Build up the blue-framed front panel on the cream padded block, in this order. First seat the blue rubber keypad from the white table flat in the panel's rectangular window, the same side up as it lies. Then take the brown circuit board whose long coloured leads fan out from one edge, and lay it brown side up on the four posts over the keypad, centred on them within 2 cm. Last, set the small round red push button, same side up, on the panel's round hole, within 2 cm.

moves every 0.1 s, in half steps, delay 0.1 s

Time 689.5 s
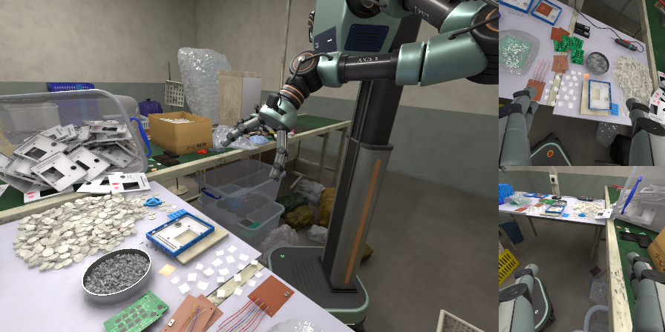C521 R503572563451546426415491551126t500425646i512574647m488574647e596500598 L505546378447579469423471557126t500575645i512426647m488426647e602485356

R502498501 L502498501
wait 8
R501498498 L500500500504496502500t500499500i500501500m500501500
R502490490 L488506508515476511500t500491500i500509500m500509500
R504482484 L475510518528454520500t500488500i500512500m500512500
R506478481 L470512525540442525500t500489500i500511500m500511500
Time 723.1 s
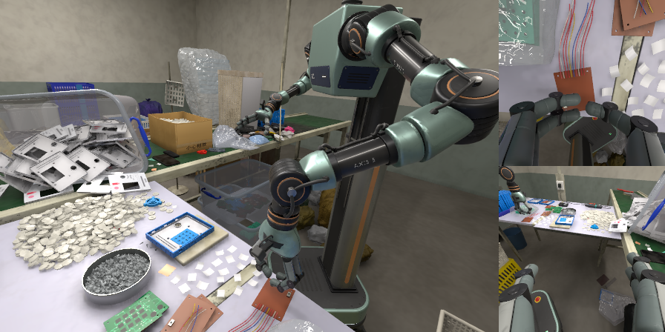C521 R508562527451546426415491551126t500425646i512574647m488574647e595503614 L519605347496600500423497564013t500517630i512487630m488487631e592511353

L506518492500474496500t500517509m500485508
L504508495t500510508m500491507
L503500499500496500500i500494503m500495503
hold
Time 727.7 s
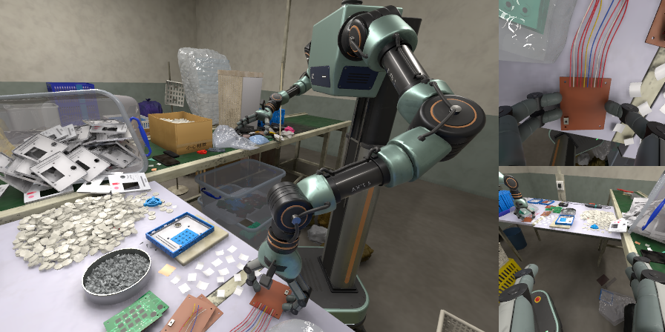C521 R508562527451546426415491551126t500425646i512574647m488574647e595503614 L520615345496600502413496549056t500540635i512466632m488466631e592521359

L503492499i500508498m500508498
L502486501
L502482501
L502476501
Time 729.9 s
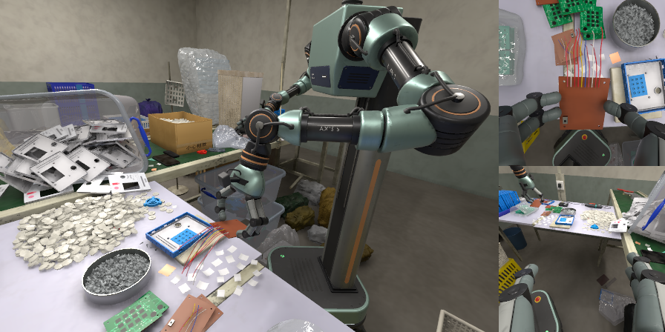C521 R508562527451546426415491551126t500425646i512574647m488574647e595503614 L494582363474595484432494573056t500538635i512465633m488465633e587520357

L416508558510490496500
L412506561513490490500
L415512560515488485500
L417522561515488478500
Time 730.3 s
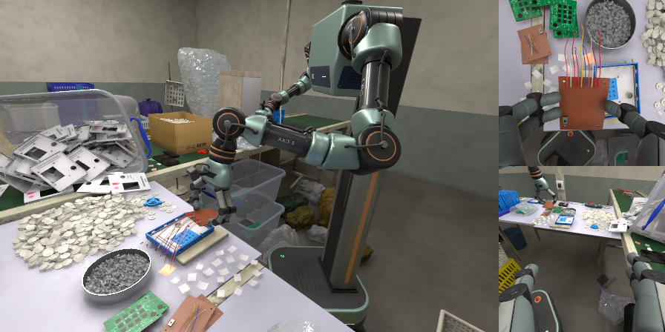C521 R508562527451546426415491551126t500425646i512574647m488574647e595502614 L477584376478597490428491569056t500538635i512465633m488465633e568540380

L432542550512488475500
L452566532511488474500
L479572515506490481500
L496562505502494490500
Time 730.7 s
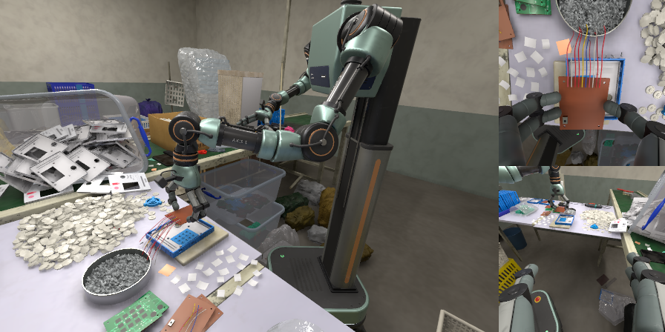C521 R508562528451546426415491551126t500425646i512574647m488574647e595502614 L463591386494600498422496563056t500538635i512465633m488465633e543540398

L503540499
hold
hold
hold
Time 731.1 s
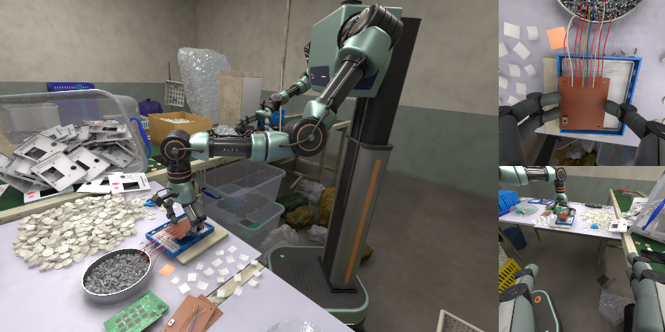C521 R508562527451546426415491551126t500425646i512574647m488574647e595502614 L461602387501600500420501560056t500538635i512465633m488465633e539538401

hold
hold
hold
L503500497
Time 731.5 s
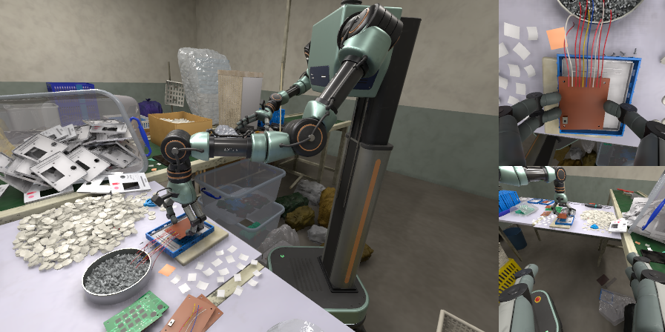C521 R508562527451546426415491551126t500425646i512574647m488574647e595502614 L461602387501600500420501560056t500538635i512465633m488465633e539538401

hold
hold
hold
hold
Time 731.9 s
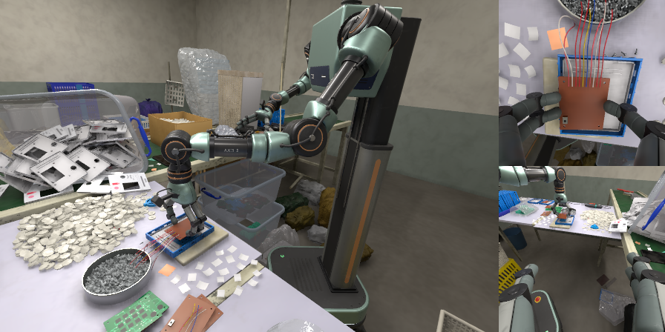C521 R508562527451546426415491551126t500425646i512574647m488574647e595503614 L461603387500600500420501560056t500538635i512465633m488465633e539538401

hold
L500508500
L499516502
L499518502
L500516500
L500510500
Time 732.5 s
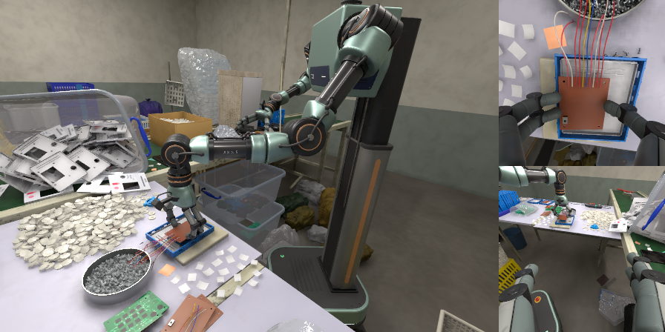C521 R508562527451546426415491551126t500425646i512574647m488574647e595502614 L461606387501600500420501560056t500538635i512465633m488465633e538538401

L500506500
hold
L503500499
hold
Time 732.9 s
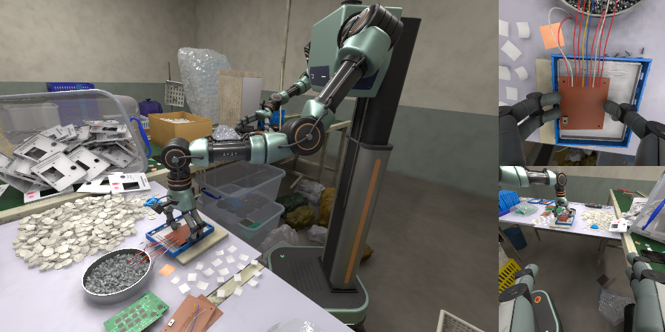C521 R508562527451546426415491551126t500425646i512574647m488574647e595502614 L461608387501600500420501560056t500538635i512465633m488465633e538538402

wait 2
L503498499500498500500t500493498i500505499m500505499
L502496501t500499500i500501500m500501500
L502492501t500501501i500498502m500498502
L502490501t500504504i500497504m500497504
L501490498t500505506i500495506m500495506
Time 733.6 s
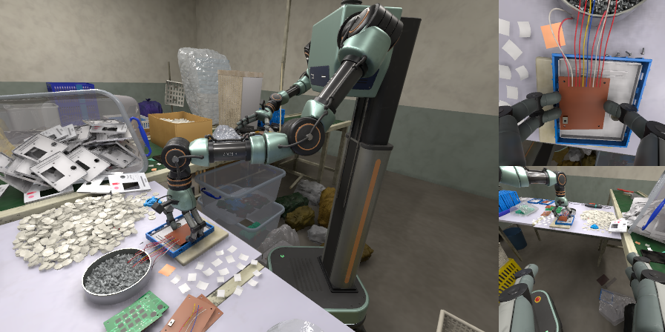C521 R508562527451546426415491551126t500425646i512574647m488574647e595502614 L461607387501600499419501559056t500538635i512465633m488465633e538538402

L501490498t500502503i500497505m500497505
L503482499t500499501m500499504
L503476499t500498499
L502482501i500501501
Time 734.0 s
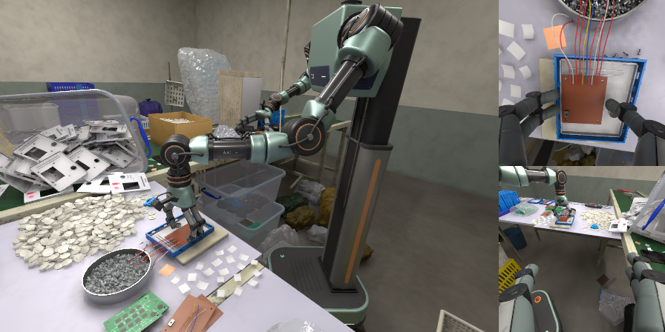C521 R508562527451546426415491551126t500425646i512574647m488574647e595503614 L461605387501600499419501559064t500542640i512460639m488460639e538538401

L502492501t500499499
hold
hold
L500470500499508508500t500496494i500505493m500505493
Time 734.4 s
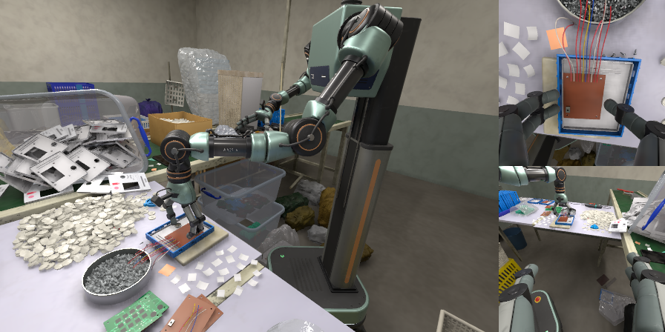C521 R508562527451546426415491551126t500425646i512574647m488574647e595503614 L461603387501600499419501559062t500540639i512461640m488461640e539538401

L499442502495516517500t500495493
L494430504491524527500i500505493m500505493
L486432507489532532500i500504495m500504495
L472434510487536536500i500505497m500505497
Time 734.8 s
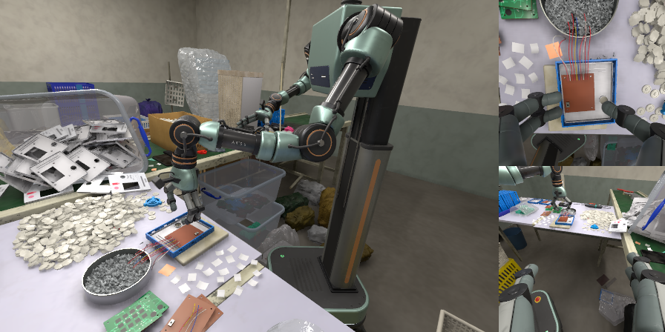C521 R508562527451546426415491551126t500425646i512574647m488574647e595503614 L459591388486599496428492569051t500535632i512467633m488467633e545541399

L464438513486536535500t500499498
L455438514483536532500t500498498i500505500m500504500
L450436516482540529500t500497498i500505500m500505500
L445434518479542524500t500496499i500505500m500505500
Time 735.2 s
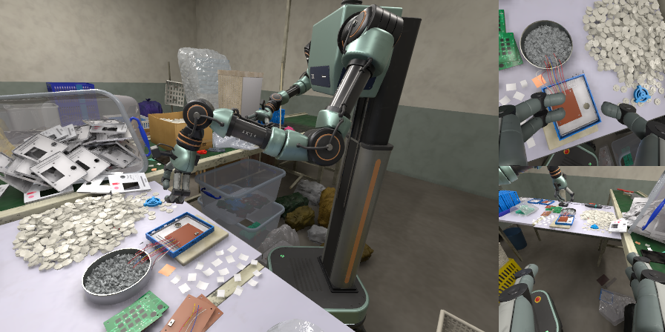C521 R508562527451546426415491551126t500425646i512574647m488574647e595503614 L450578391461592492452487587045t500534630i512472631m488471631e550544399

L440430521476542521500t500496500i500505500m500505500
L435426521478542512500i500505500m500505500
L436426519480544502500t500494500i500505500m500505500
L434424518481544494500i500505500m500505500
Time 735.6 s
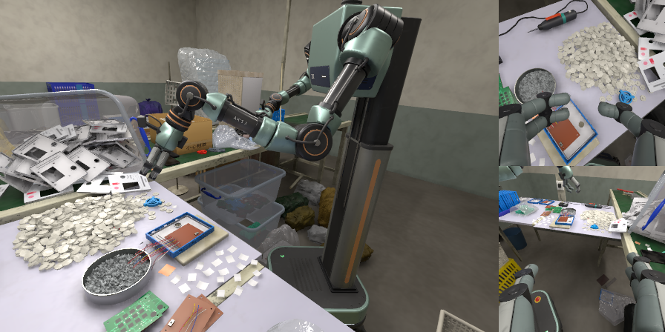C521 R508562527451546426415491551126t500425646i512574647m488574647e595503614 L436563395447585493484498599035t500530630i512478631m488477631e544541403

L434424518481544488500t500495500i500505500m500505500
L436424519482544480500t500496500i500505500m500505500
L438426520484542476500t500496500i500505500m500505500
L446434517488538478500t500496500i500505500m500505500
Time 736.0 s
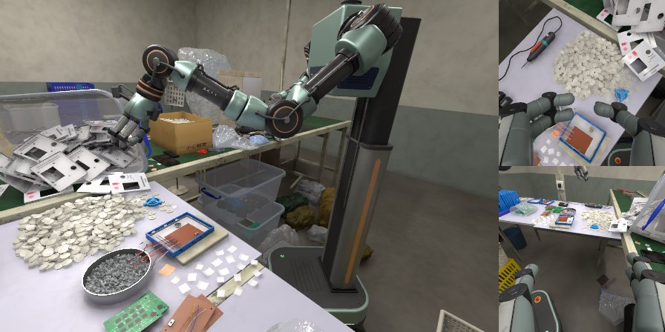C521 R508562527451546426415491551126t500425646i512574647m488574647e595502614 L422548400455590497517511598023t500524630i512483630m488483631e524528407

L458446513491532479500t500495500i500505500m500505500
L478466506496518488500t500495500i500505500m500505500
Lt500495500i500505500m500505500
L503500499500500500500t500495500i500505500m500505500
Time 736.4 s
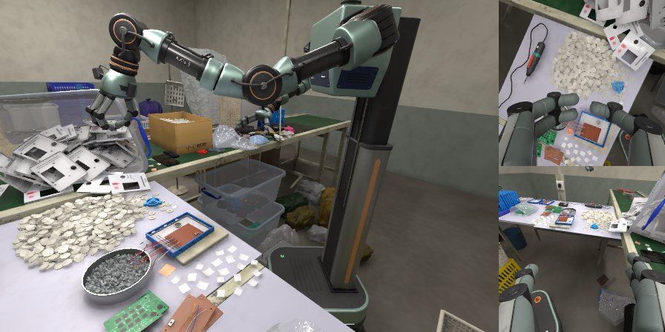C521 R508562528451546426415491551126t500425646i512574647m488574647e595502614 L414539402466594500536513592012t500518630i512489631m488488631e510508410

Lt500495500i500505500m500505500
Lt500495500i500505500m500505500
Lt500495500m500504500
Lt500495500
